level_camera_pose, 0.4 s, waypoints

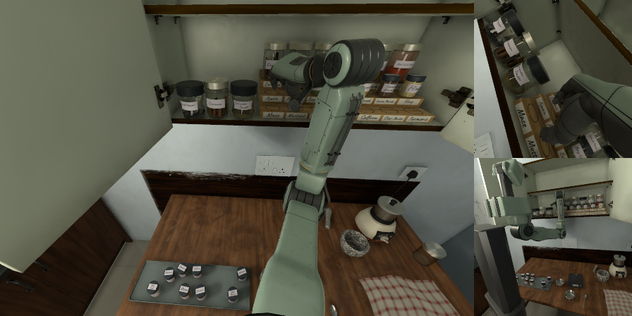R 144 182 558, 13 77 63, -52 -49 70, 41, tips 19 15 149, 19 97 150, 8 53 90, -13 49 79. Base. Head 24 38. Camera 1004, 0 62 79, 100 0 0
R536545390513577563448451570041t500500500i500500500m500500500r500500500 B500500500 E500500

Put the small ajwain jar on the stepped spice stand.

R525569370508573568444447563041m500500499
